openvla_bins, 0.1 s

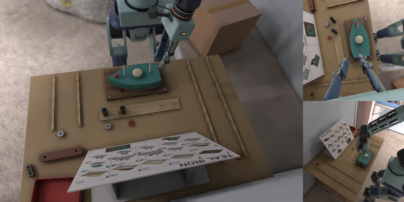R 37 -158 704, -27 51 82, -30 -85 43, 37. Base. Camera 747, 7 -45 -89

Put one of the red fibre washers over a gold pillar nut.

143 140 125 128 125 121 73 128 128 128
